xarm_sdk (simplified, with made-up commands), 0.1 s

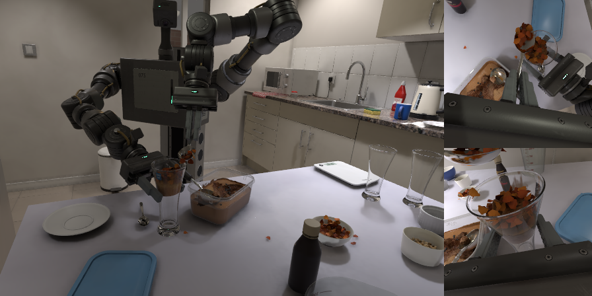R 604 339 112, 28 88 -38, 95 -30 0, 60. L 520 357 232, 45 14 -88, 28 -96 -1, 7. Camera 1111 634 404, -91 -30 -29, -33 94 6
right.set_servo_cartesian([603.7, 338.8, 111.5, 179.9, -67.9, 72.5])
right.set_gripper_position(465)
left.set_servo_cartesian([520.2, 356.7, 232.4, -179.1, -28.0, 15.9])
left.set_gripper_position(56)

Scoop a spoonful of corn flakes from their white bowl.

right.set_servo_cartesian([603.6, 338.7, 112.2, 180.0, -68.0, 72.4])
right.set_gripper_position(389)
left.set_servo_cartesian([522.9, 323.7, 237.1, -187.1, -21.4, 15.3])
left.set_gripper_position(1)
